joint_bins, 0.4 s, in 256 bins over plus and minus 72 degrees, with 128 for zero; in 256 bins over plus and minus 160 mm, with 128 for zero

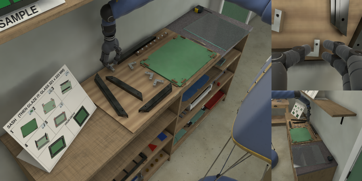R joints 97 15 -126 68 -60 18 71, 943 -121 78, 0 0 -100, 26 97 0, 25, tips 0 -24 177, 15 23 178, -15 23 178. Torso joints 828. Base. Camera 162 823 1124, 37 -58 -73, -84 -54 0

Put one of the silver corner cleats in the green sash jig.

128 128 128 128 128 128 128 42 128 128 128 128 128 128 128 128 128 128 128 128 128
